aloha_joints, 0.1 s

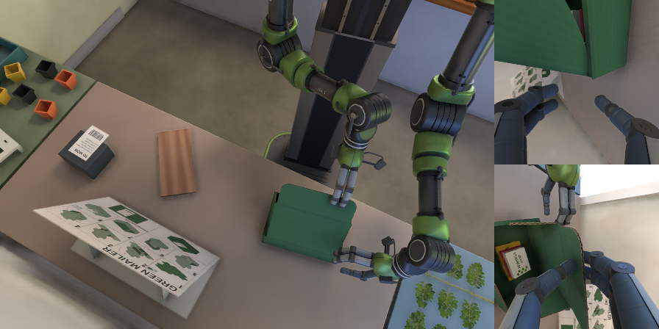R joints -51 -2 115 -15 -99 46, 464 59 1114, 86 2 -51, 51 1 86, 0, tips 0 -7 144, 12 7 146, -12 7 146. L joints 7 14 72 19 -75 -105, 580 127 971, 10 -84 -54, 23 54 -81, 49, tips 0 34 146, 12 -33 146, -12 -33 146. Torso joints 826. Base. Camera 820 -75 1936, -42 -13 -90, -30 95 1
[0.118, 0.238, 1.257, 0.334, -1.311, -1.825, 0.39, 0.000, 0.034, 0.146, 0.012, -0.033, 0.146, -0.012, -0.033, 0.146, -0.887, -0.034, 1.999, -0.261, -1.731, 0.796, 0.00, 0.000, -0.007, 0.144, 0.012, 0.007, 0.146, -0.012, 0.007, 0.146, 0.826, 0.000, 0.000, 0.000]

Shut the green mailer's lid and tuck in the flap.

[0.080, 0.381, 0.975, 0.437, -1.356, -1.867, 0.40, 0.000, 0.035, 0.145, 0.012, -0.033, 0.146, -0.012, -0.033, 0.146, -0.900, -0.057, 2.001, -0.282, -1.691, 0.802, 0.00, 0.000, 0.019, 0.128, 0.012, -0.016, 0.133, -0.012, -0.018, 0.131, 0.826, 0.000, 0.000, 0.000]
